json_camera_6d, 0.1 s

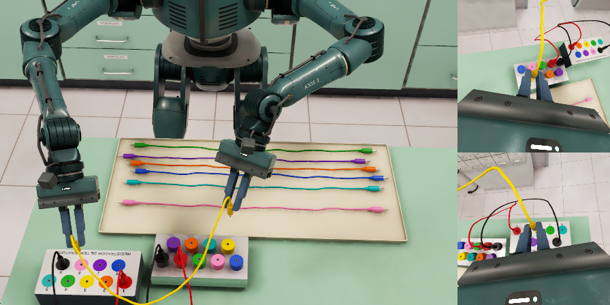R -300 172 1112, 11 99 10, -99 12 -9, 11. L 7 103 1159, -29 94 15, -90 -32 30, 12. Base. Camera 1114, 0 -68 -74
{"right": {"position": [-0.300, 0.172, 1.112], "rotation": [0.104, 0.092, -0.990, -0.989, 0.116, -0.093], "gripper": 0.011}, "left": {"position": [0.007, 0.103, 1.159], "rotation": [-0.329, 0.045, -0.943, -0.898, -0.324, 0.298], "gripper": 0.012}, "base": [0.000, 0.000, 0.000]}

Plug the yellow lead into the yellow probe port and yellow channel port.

{"right": {"position": [-0.300, 0.202, 1.136], "rotation": [0.104, 0.090, -0.990, -0.989, 0.116, -0.093], "gripper": 0.000}, "left": {"position": [0.004, 0.132, 1.185], "rotation": [-0.329, 0.044, -0.943, -0.898, -0.325, 0.298], "gripper": 0.000}, "base": [0.000, 0.000, 0.000]}
